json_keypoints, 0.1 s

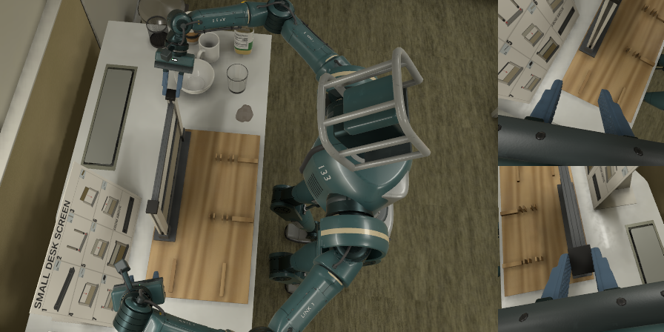R 563 -230 303, 11 61 -79, 99 -1 13, 29. L 544 332 323, 13 -50 -86, -97 -25 0, 50. Base. Camera 317 510 1443, -1 -41 -91, -100 -8 4
{"right": {"points": [549.4, -302.7, 397.6, 538.3, -229.6, 300.0, 586.9, -229.9, 306.5]}, "left": {"points": [528.5, 392.5, 425.5, 510.0, 323.7, 322.8, 577.7, 341.2, 322.7]}, "base": [0.0, 0.0, 0.000]}

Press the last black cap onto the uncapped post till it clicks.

{"right": {"points": [558.9, -292.3, 402.1, 554.4, -227.9, 300.4, 574.4, -227.9, 301.5]}, "left": {"points": [528.6, 392.8, 425.4, 510.0, 323.9, 322.7, 577.8, 341.4, 322.6]}}
